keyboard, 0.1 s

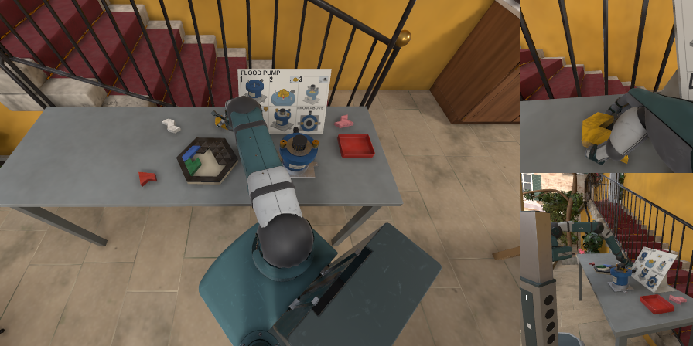R -195 833 860, -59 75 28, 42 0 91, 43, tips 16 7 124, 15 87 125, 6 44 74. Base. Head -41 57. Camera 853, 0 84 54, 100 0 0

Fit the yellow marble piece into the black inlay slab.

> x18 thumb 0 2 0 index 0 -9 0 middle 0 0 -2
